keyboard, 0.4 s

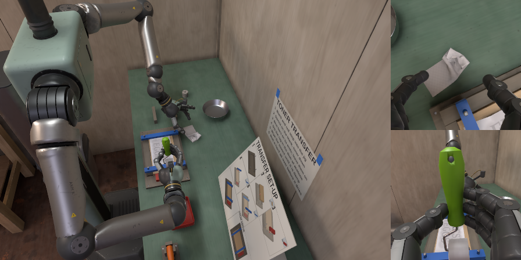R -127 876 675, -18 -5 98, 98 -2 18, 15, tips 0 -18 144, 23 16 146, 0 16 146, -23 16 145. L -71 1018 953, 55 82 -16, -27 -1 -96, 78, tips 0 49 145, 23 -101 130, 0 -47 146, -23 -103 129. Base. Camera 1108, -2 74 67, 100 2 0

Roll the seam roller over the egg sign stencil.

R> x15 L> f15 i3 e6 l1
